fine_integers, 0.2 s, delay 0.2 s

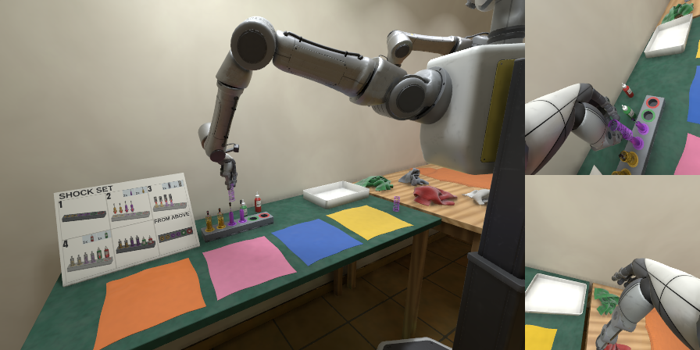R 561 31 498, 0 0 -100, 100 0 0, 104, tips 9 -10 133, 25 112 135, 7 113 135, -11 113 131. L 381 718 211, 0 0 -100, -97 22 0, 17, tips 16 -33 135, 26 -67 136, 6 -66 135, -11 -46 63. Base. Camera -537 626 482, 97 -4 -25, -6 -100 -6
56129,3077,49828,22211,22217,-40,10370,876,-994,13308,2491,11223,13493,654,11267,13535,-1140,11306,13135,38113,71800,21144,19543,-24530,-3,1747,1555,-3252,13454,2564,-6656,13550,639,-6581,13549,-1064,-4560,6254,0,0,0

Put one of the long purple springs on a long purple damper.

56142,3090,49821,22207,22219,-29,10370,877,-993,13308,2491,11222,13493,655,11266,13535,-1140,11305,13136,39355,72747,20834,19553,-24578,-27,252,1355,-3853,13252,2505,-6363,13466,629,-6204,13416,-1063,-4563,6246,0,1,0
